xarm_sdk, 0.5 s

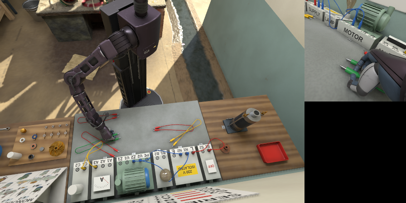R 260 -449 -1, 24 31 -92, 94 -32 14, 1, tips 16 27 90, 16 45 92, 5 37 55, -8 33 50, -17 34 45. Base. Camera 598 -461 1026, -31 33 -89, 68 73 3
arm.set_servo_cartesian([259.6, -449.0, -0.8, 171.3, -21.6, 74.5])
arm.set_gripper_position(12)
arm.move_thumb(16.0, 27.2, 90.1)
arm.move_index(15.6, 45.2, 92.1)
arm.move_middle(5.4, 36.7, 55.4)
arm.move_ring(-8.1, 33.3, 50.4)
arm.move_little(-17.3, 33.9, 45.0)
base.move(0.0, 0.0, 0.0)

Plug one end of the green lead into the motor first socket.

arm.set_servo_cartesian([260.1, -451.4, 65.8, 166.2, -21.6, 78.6])
arm.set_gripper_position(0)
arm.move_thumb(15.4, 39.8, 82.7)
arm.move_index(20.1, 26.6, 77.6)
arm.move_middle(5.4, 37.8, 52.0)
arm.move_ring(-8.1, 34.3, 47.5)
arm.move_little(-17.9, 35.1, 42.5)
base.move(0.1, 0.1, 0.0)
